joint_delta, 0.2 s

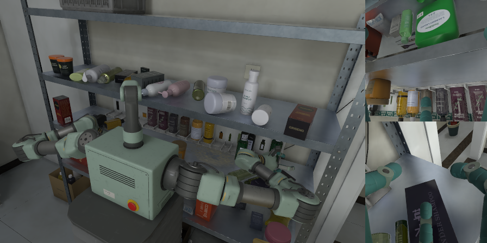R joints 66 72 -74 130 52 -127 -87, 506 -500 1145, 67 -68 -29, -66 -37 -65, 68, tips 0 -42 147, 37 21 147, -36 21 147. L joints -47 66 50 138 103 -83 -34, 326 394 1027, 46 -24 -85, 2 96 -27, 142, tips 0 82 147, 71 -41 147, -71 -41 147. Torso joints 450. Base. Camera -490 -422 1766, 81 38 -44, 45 -89 5

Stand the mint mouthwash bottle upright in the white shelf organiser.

R527481521484459666439501t500500500i500500500m500500500 B500500500
